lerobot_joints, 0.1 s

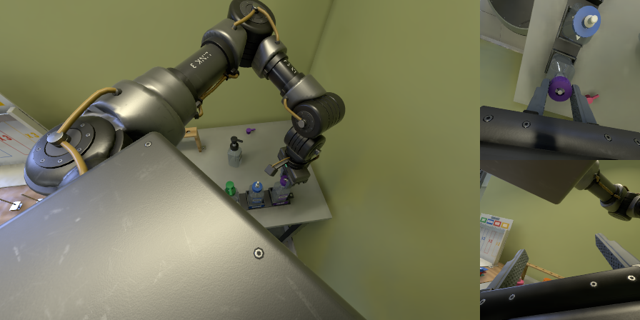R joints -20 3 -49 112 -37 17 -41, 154 172 263, 14 85 50, 78 -41 47, 110. L joints 95 17 -112 119 -69 -6 159, 415 126 158, 0 0 -100, 53 85 0, 34. Torso joints 803. Base. Head 43 56. Camera 102 48 706, 41 38 -83, 68 -73 0
{"right_j1.pos": -20.1, "right_j2.pos": 2.6, "right_j3.pos": -49.2, "right_j4.pos": 111.9, "right_j5.pos": -36.6, "right_j6.pos": 17.3, "right_j7.pos": -40.9, "right_grip.pos": 100, "left_j1.pos": 95.0, "left_j2.pos": 16.8, "left_j3.pos": -112.5, "left_j4.pos": 119.3, "left_j5.pos": -69.2, "left_j6.pos": -5.8, "left_j7.pos": 158.7, "left_grip.pos": 31, "t1.pos": 802.9, "forward.pos": 0.0, "left.pos": 0.0, "turn_left.pos": 0.0, "pan.pos": 42.9, "tilt.pos": 56.4}

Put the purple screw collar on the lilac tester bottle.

{"right_j1.pos": -20.1, "right_j2.pos": 2.7, "right_j3.pos": -49.2, "right_j4.pos": 111.9, "right_j5.pos": -36.6, "right_j6.pos": 17.3, "right_j7.pos": -40.9, "right_grip.pos": 100, "left_j1.pos": 93.7, "left_j2.pos": 16.6, "left_j3.pos": -113.0, "left_j4.pos": 118.5, "left_j5.pos": -68.9, "left_j6.pos": -7.2, "left_j7.pos": 158.1, "left_grip.pos": 27, "t1.pos": 802.9, "forward.pos": -0.2, "left.pos": 0.0, "turn_left.pos": 0.0, "pan.pos": 42.8, "tilt.pos": 56.4}
